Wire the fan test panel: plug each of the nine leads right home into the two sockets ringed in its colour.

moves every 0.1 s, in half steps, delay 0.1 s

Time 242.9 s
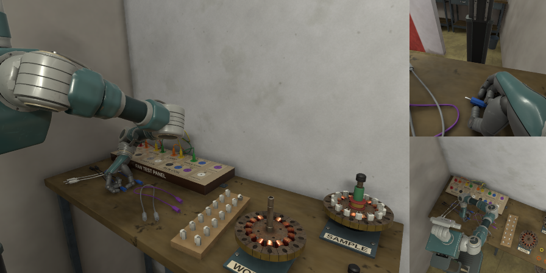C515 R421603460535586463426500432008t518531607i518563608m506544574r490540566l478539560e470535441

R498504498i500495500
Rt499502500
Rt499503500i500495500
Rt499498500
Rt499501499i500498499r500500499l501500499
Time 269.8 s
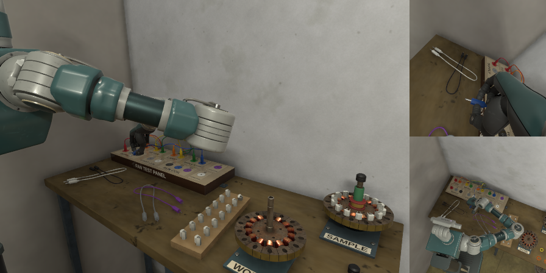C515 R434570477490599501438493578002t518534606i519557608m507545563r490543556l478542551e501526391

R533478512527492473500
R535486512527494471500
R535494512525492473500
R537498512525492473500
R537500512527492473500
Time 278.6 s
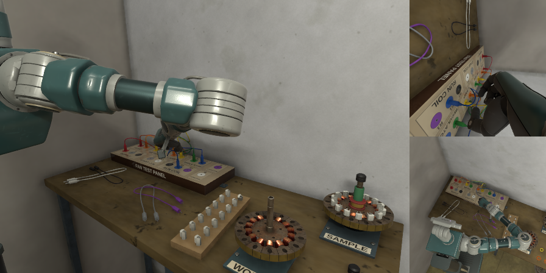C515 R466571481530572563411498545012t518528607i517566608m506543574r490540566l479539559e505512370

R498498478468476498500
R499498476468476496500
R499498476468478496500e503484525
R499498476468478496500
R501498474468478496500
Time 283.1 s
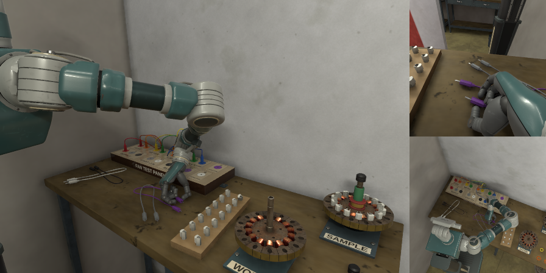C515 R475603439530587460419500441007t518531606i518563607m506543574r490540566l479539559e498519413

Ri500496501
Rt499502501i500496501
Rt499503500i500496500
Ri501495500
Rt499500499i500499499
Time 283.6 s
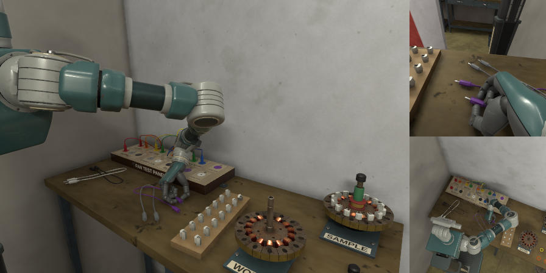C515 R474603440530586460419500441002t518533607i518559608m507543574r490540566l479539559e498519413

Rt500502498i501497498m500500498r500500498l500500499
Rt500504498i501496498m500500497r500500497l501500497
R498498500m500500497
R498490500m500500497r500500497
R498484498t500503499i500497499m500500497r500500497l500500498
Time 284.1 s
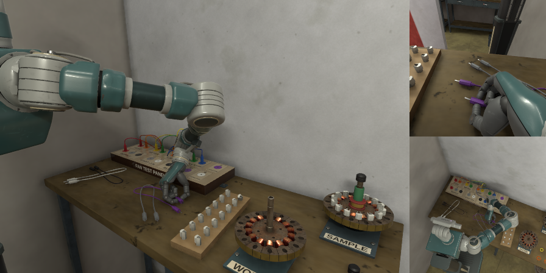C515 R474603440530586460419500441001t518534606i519557607m507543571r490540563l479539557e498518413

R496480498t500502499i500498499m500500497
R496478500m500501498r500501498l500501499
R498474500l500501499
R498474500
R498476500e504482496
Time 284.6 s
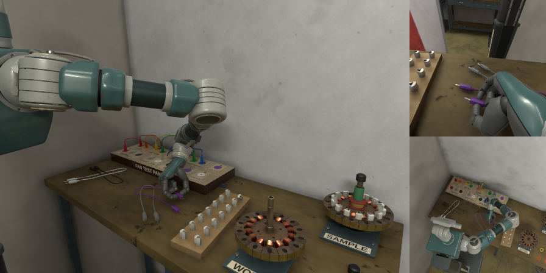C515 R474597439530587460419500441002t518534606i519558608m507544567r490541560l479540554e499516411

R496482500
R496490500
hold
hold
hold
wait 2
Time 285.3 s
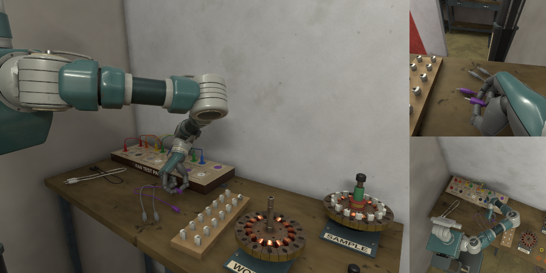C515 R474594439530586459419500441002t518534606i519558608m507544567r490541560l479540554e499514411

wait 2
R498480500t500503499i500496498
R500458500502502502500t500504498i500495497m500500498r499501498l500501499
R502436504508508505500t500505498i501495498m500500497l500501498
R505422507513516510500i501495498r500501498
R509416513519522512500m500501498r500501498l500501498e520458446
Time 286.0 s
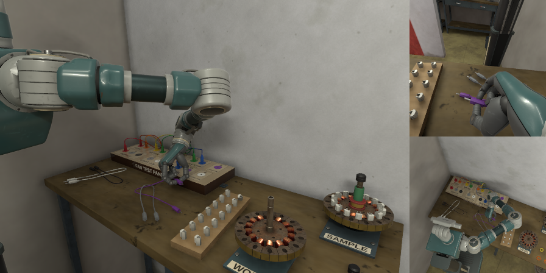C515 R475582441524590463416500446002t517534606i519557608m507544565r490542558l478541553e502508405

R512422515521524512500m500501498r500501498e516464447
R514436522523526513500t501507497i501494497e512476449
R515454524525526513500t501505498e510484451
R519476526525526511500i501495498
R521488527527526509500
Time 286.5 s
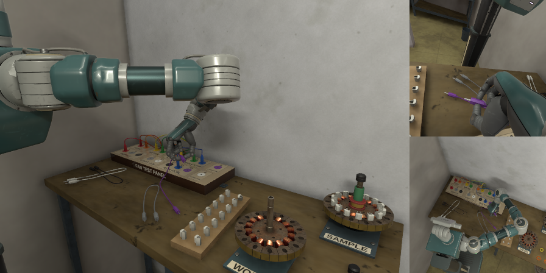C515 R479568447506598480406499467002t517534606i519557608m507545563r490543556l478542551e506502391

R521494529527528509500
R521498529527526507500
R519500528528526505500
R519500528528526503500
R519498528528526503500
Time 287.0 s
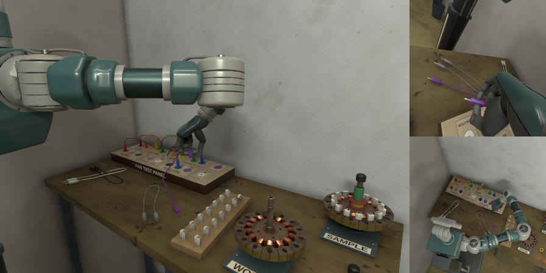C515 R485567456498600505400499491002t517534606i519557608m507545563r490543556l478542551e506503381

R519498530530526501500
R519500528530526499500
R519498528528526499500
R519498528528526497500
R521498531529526495500
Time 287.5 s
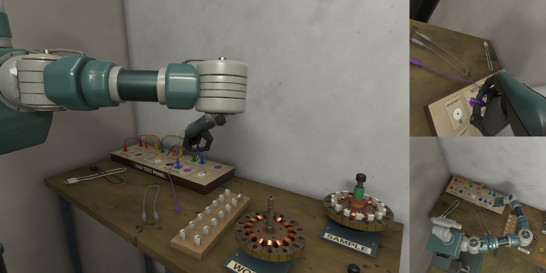C515 R492567465503595530401498515002t517534606i519557608m507545563r490543556l478542551e506504372

R519500528529526495500
R519500528529526493500
R519498528527526491500t501506497i501494497
R519498528527526491500t501505498i500495498
R517500528527526491500t501506497i501494497e498496484
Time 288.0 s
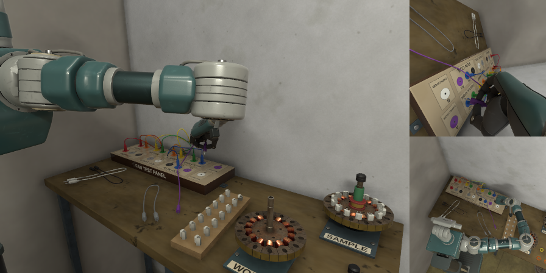C515 R498566473517586549407498536002t517534606i519557608m507545563r490543556l478542551e505505366

R517498530527526489500i501495497
R519496530526528487500t501505498
R519500526524526487500
R514498522519520488500t501506497
R506498517513516489500t501505498
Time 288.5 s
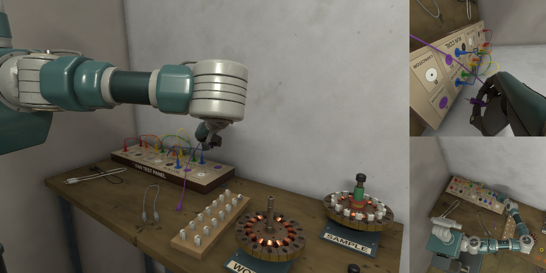C515 R505566481540569560419497558002t517534606i519557608m507545563r490543556l478542551e504505363

R504498515511514491500
R507498513511512491500
R503500510509510493500
R499500510507508493500
R499504510507508493500e498526500
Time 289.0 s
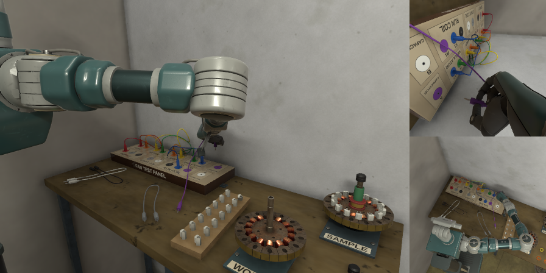C515 R508566485551561561425497566002t518534606i519557608m507545563r490543556l478542551e505506365

R501504510507510493500e498528502
R501502508509510493500e496530498
R503502508509508493500e494536495
R505510509507510493500e494538497
R505530509509512491500
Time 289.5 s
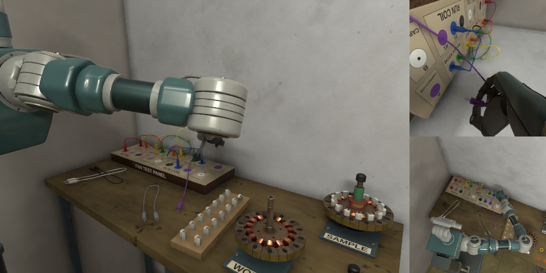C515 R510567487559554560430497572002t518534606i519557608m507545563r490543556l478542551e503514365

R503546508511512491500
R502548502507510493500t501506497
R498536500505506494500t501505498
R498520498
hold
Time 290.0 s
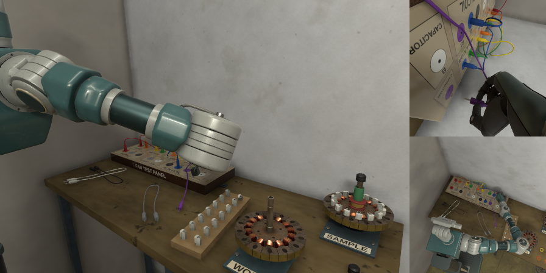C515 R511577488566547558435496576002t518534606i519557608m507545563r490543556l478542551e500528365

R498498500
hold
hold
R496500500
R494510499500500504500
R494522497499500508500
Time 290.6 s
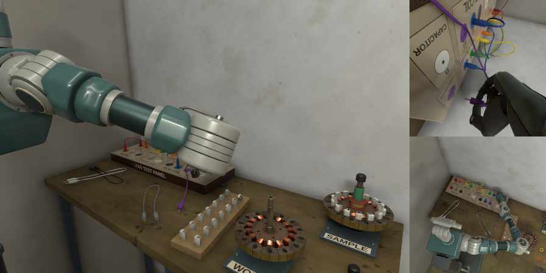C515 R511578488566548558435496576002t518534606i519557608m507545563r490543556l478542551e500529365

R496526498499500508500
R496524500499500506500
R494520499
R496514500
R496512498498500500500
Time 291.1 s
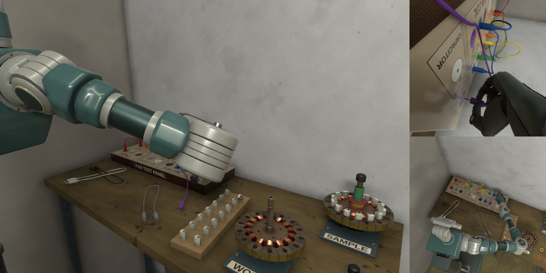C515 R510585488563551558436493576002t518534606i519557608m507545563r490543556l478542551e498533365

R496512498
hold
R496504500t501506498
Rt501507497i501493497
Rt501508496i501492496
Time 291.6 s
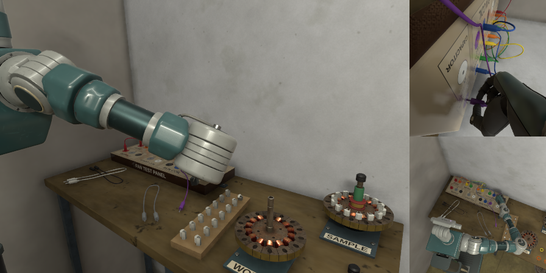C515 R510586488563552558436494576002t517534606i519557608m507545563r490543556l478542551e498533366

Rt502509496
R498502498t502513494i502488494
R498506496t503520488i504482488m500500501r500500501
R501510494t504525484i504478483
R501514492t505525483i502477482r500500499
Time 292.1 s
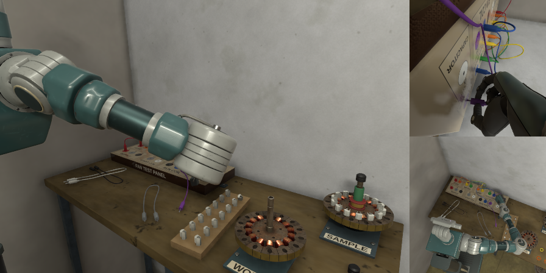C515 R510587488563552558435494576000t515536606i519557608m507545564r490543557l478542551e498534365

R501514494m500500499r500500499
R501518494i505476482
R503522494
R503524494
R501524494
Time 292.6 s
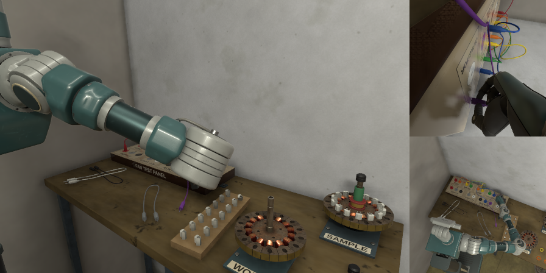C515 R510589488563551558435493576000t515537606i518558608m507545563r490543556l478542551e497536365

hold
hold
R499514494
R498508496
R498500498
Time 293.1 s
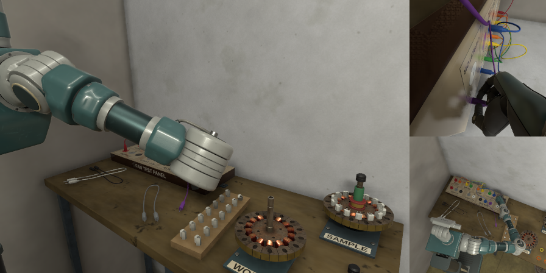C515 R510589488563551558436493576000t515537606i518558609m507545563r490543556l478542551e497536365

R496496498
hold
hold
R496498498500500500500
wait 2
Rt505522485i505478483m500500501
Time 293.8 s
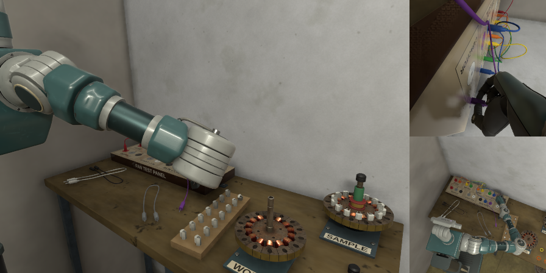C515 R510589488563552558436493576000t515536606i518557609m507545563r490543556l478542551e497535365

Rt504511493i503489491m500499505r500499502l500500502
Rt502497500i500503498m500501507r500498507l501497505
Rt501492500i498508499m500499509r500498506l501497508
Rt500490501i494509499m500499507l501498506
Rr500500503
R498498500t500498500i499502500
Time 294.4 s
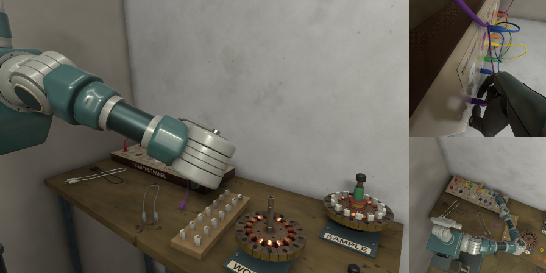C515 R510589487563552558436493576009t517530606i519564608m507544572r490540562l479539558e497535365

Rr500500502l500500501
Rt500501500r500500502
hold
R492496495
R483492488r500500501
R478482481498500500500
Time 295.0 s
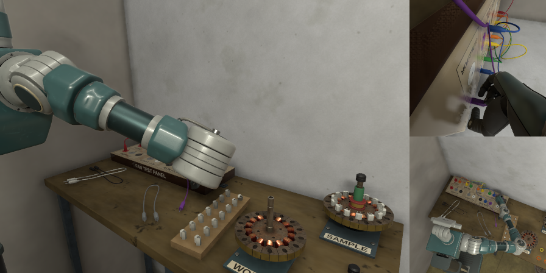C515 R509589487563552558436493576012t517528607i518566607m507544574r490540566l478539560e497535364

R474468479496500504500
R478446483495500508500
R485428488491500511500
R491428491491498511500
R495446493493498509500
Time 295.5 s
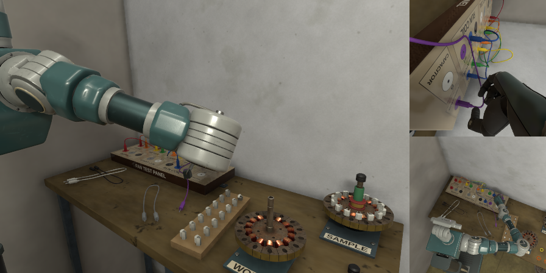C515 R505576483560558555436494576012t517528607i518566607m507544574r490540566l478539560e502520362

R495470493491498507500
R493486491489496507500
R489496487487494509500
R488500479481492512500
R487500474476490513500
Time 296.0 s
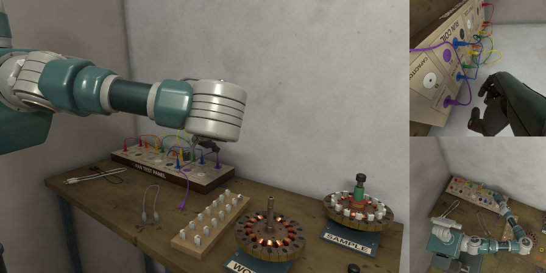C515 R503571480553568551433496574012t517528607i518566607m507544574r490540566l478539560e503511362

R485498470472488515500
R480500467470486519500
R478500467468486518500
R478500465468486518500e503488508
R478498463468488518500
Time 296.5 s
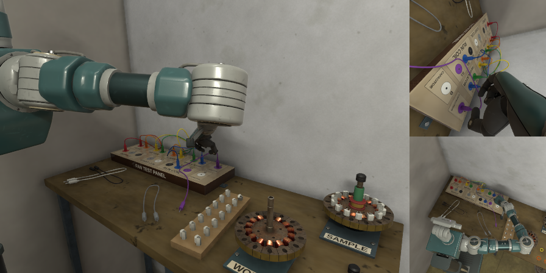C515 R499572471536586536425504566012t517528607i518566607m507544574r490540566l478539560e504506362

R476496461468488518500
R476498459468486518500
R478500459468486518500
R480500460468488518500
R478498459468488518500
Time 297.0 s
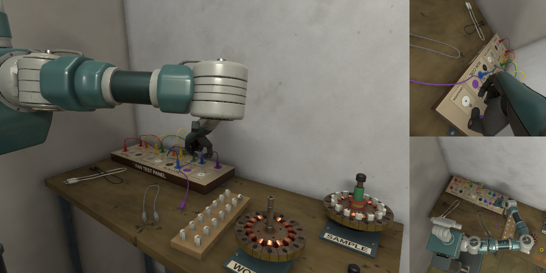C515 R492572460517598512416508554012t517528607i518566607m507544574r490540566l478539560e505505365

R476498459468488518500
R478500459468486517500
R478500459468486517500
R478500459468488517500
R478502459468488517500
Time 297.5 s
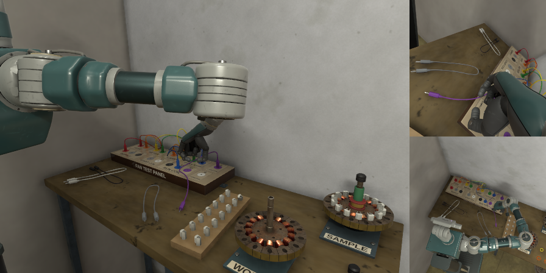C515 R486572448500599484409507541012t517528607i518566607m507544574r490540566l478539560e505506371

R478512459468486517500e503502530
R478540461470488517500
R482566468474488515500
R485582474479490512500
R490578485485494508500
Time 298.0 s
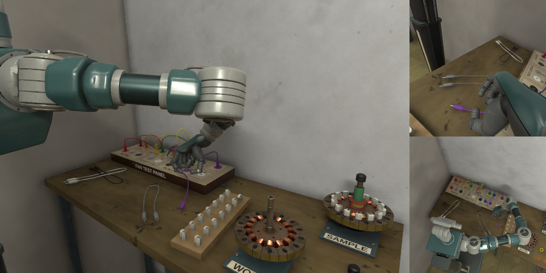C515 R481582438489590459404502529012t517528607i518566607m507544574r490540566l478539560e505511380

R495564491489496505500
R496542498494498503500
R496520500
hold
hold
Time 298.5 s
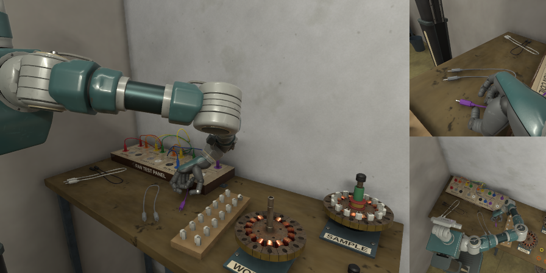C515 R480594436486586452404499527012t517528607i518566607m507544574r490540566l478539560e504517385

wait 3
R498498500
hold
hold
R494506485502496498500
R487514472506494499500
